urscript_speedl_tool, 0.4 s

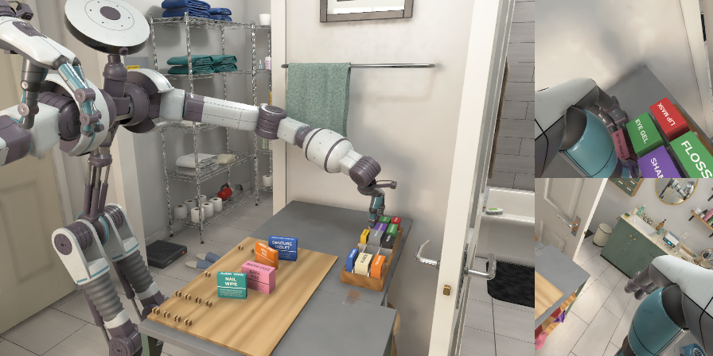R -354 100 665, 0 100 0, 95 0 -32, 119, tips 21 -14 152, 30 130 154, 6 130 155. L 401 604 1394, 1 100 -1, -44 0 -90, 41, tips 21 -26 153, 34 -87 154, 10 -88 154. Base. Camera 1490, 0 29 96, 100 1 0

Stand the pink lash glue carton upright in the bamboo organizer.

speedl(in_tool([0.000, 0.000, 0.000, 0.00, 0.00, 0.00]), a=5) # right
rq_move(0) # right
set_thumb([0.000, 0.000, 0.000]) # right
set_index([0.000, 0.000, 0.000]) # right
set_middle([0.000, 0.000, 0.000]) # right
speedl(in_tool([0.000, 0.000, 0.000, 0.00, 0.00, 0.00]), a=5) # left
rq_move(162) # left
set_thumb([-0.004, 0.040, 0.006]) # left
set_index([0.003, -0.021, 0.005]) # left
set_middle([0.001, -0.018, 0.006]) # left
set_base([0.000, 0.000, 0.000])
